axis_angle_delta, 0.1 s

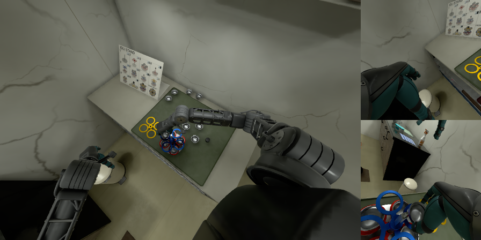R 448 -190 955, 1 1 -100, 67 75 2, 32, tips 15 14 124, 15 78 125, 7 45 63, -10 43 56. L 526 102 1107, 0 0 -100, -100 0 0, 96, tips 15 12 123, 21 -106 124, 4 -106 125, -13 -107 122. Base. Camera 201 -48 1673, 29 -35 -89, -76 -65 0

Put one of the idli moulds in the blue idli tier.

right position: 0.1 0.1 -1.1; rotation: -0.11 -0.94 -0.32 0.1; gripper: 1.7; thumb: 0.1 1.8 -0.2; index: 0.2 -1.7 -0.2; middle: 0.0 0.0 0.0; ring: 0.0 0.0 0.0
left position: 0.0 0.0 0.0
base: 0.0 0.0 0.0
